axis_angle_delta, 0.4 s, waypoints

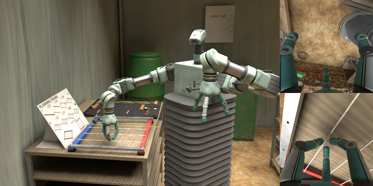R 557 -185 45, 5 9 -99, -67 -74 -10, 17, tips 0 -17 146, 15 8 145, -14 8 145. L 383 417 327, 0 0 -100, 0 -100 0, 142, tips 0 82 147, 71 -41 147, -71 -41 147. Base. Camera 1301 1243 743, -54 -80 -26, -83 56 -2

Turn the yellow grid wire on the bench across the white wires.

right position: -0.1 -0.1 4.7; gripper: 1.0; thumb: 0.0 0.4 -0.2; index: -0.4 -0.2 -0.2; middle: 0.5 -0.3 -0.2
left position: 0.0 0.0 0.0; rotation: 0.95 0.32 0.00 0.1
base: 0.0 0.0 0.0
